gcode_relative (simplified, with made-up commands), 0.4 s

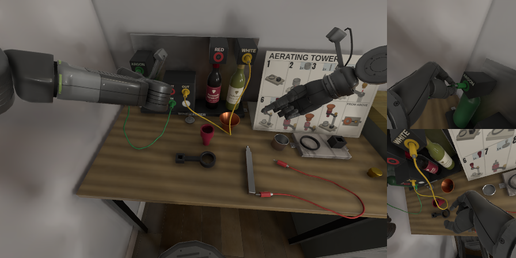R 433 -265 1051, -7 91 -42, 63 -28 -72, 17, tips 15 24 125, 15 70 125, 6 43 74, -10 41 66, -22 39 60. L 663 135 1046, 88 1 -48, -17 -93 -32, 0, tips 13 -39 125, 16 -53 126, 6 -44 66, -10 -40 59, -21 -39 53. Base. Head -7 44. Camera 106 -11 1350, 67 -8 -74, -12 -99 1

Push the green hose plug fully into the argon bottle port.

T1 G91 G1 X-2.3 Y0.6 Z1.1 A0.0 B0.0 C0.0 S17.0
T2 G91 G1 X7.7 Y-2.0 Z1.3 A0.0 B-0.2 C0.0 S0.0
T2 M100 (thumb) -0.1 -3.9 -1.7
T2 M100 (index) 0.2 3.7 -2.1
T2 M100 (middle) 0.0 -0.6 -2.7
T2 M100 (ring) 0.1 -1.1 -2.1
T2 M100 (little) -0.3 -0.5 -1.0
M100 (base) -0.2 0.1 0.1
